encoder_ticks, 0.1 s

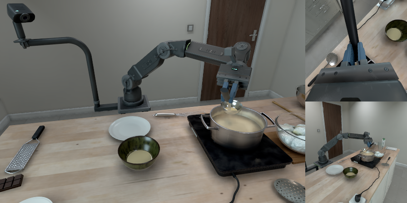R joints -42 45 51 -55 80 -90, 555 268 284, 62 -52 -58, -64 -76 0, 12. Camera 1042 -46 546, -88 14 -46, 17 99 -2
1567,2561,2627,1426,2962,1029,12

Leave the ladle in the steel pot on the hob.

1565,2613,2586,1471,2958,1029,0
